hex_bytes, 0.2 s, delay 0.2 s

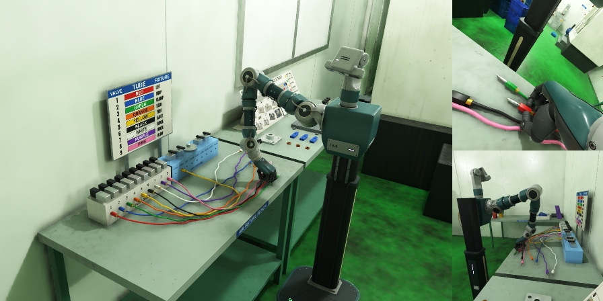R 242 977 1769, 2 100 8, 89 2 -45, 2, tips 18 34 107, 19 57 109, 6 43 69, -10 40 61, -21 39 55. Base. Camera 979, 2 42 91, 100 -4 0

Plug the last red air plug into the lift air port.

7FF7F678F800800800FFF8008008008008008008008007E780180B7EA7FD80F7E7800800800
